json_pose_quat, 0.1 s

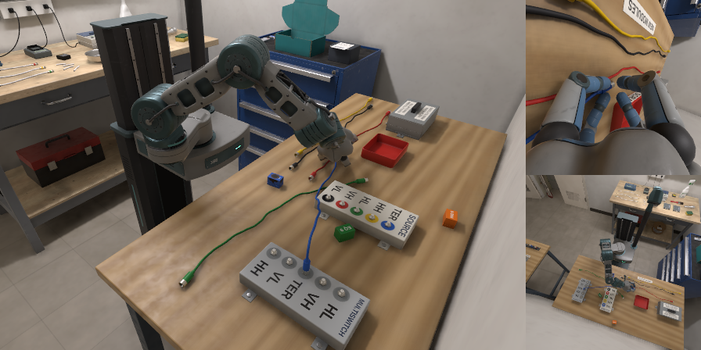R 451 275 29, -17 75 -64, 59 59 54, 22, tips 0 -20 157, 21 0 157, 0 21 158, -21 0 158. Base. Camera 816 -607 583, -49 65 -58, 79 62 2
{"arm": {"position": [0.451, 0.275, 0.029], "rotation": [0.205, -0.254, -0.869, -0.373], "gripper": 0.022, "thumb": [0.000, -0.020, 0.157], "index": [0.021, 0.000, 0.157], "middle": [0.000, 0.021, 0.158], "ring": [-0.021, 0.000, 0.158]}, "base": [0.000, 0.000, 0.000]}

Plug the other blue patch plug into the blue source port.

{"arm": {"position": [0.452, 0.276, 0.024], "rotation": [0.203, -0.254, -0.869, -0.374], "gripper": 0.014, "thumb": [0.000, -0.016, 0.158], "index": [0.016, 0.000, 0.157], "middle": [0.000, 0.016, 0.158], "ring": [-0.016, 0.000, 0.158]}}
